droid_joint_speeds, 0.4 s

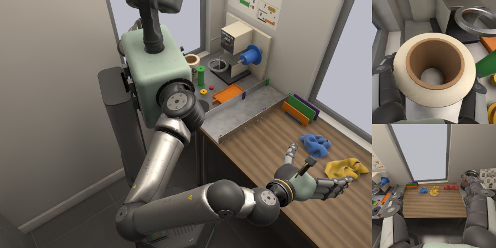R joints 110 136 -67 118 -58 41 171, 320 -551 674, 90 32 -29, 33 -94 -3, 126, tips 0 -75 145, 23 74 147, 0 74 147, -23 74 147. L joints -27 49 13 59 -19 23 131, 399 692 89, 83 2 -56, 3 -100 0, 126, tips 0 75 144, 23 -74 146, 0 -73 147, -23 -73 146. Torso joints 941. Base. Camera -100 -846 1317, 18 64 -75, 95 -32 -4

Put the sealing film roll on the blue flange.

[0.00, 0.00, 0.00, 0.00, 0.00, 0.00, 0.00, 0.00, 0.000, 0.000, 0.000, 0.000, 0.000, 0.000, 0.000, 0.000, 0.000, 0.000, 0.000, 0.000, 0.01, 0.00, 0.00, -0.01, 0.00, 0.00, 0.00, 0.05, 0.000, 0.008, 0.000, 0.000, -0.012, 0.000, 0.000, 0.015, 0.001, 0.000, 0.020, 0.002, 0.000, 0.000, 0.000, 0.000]
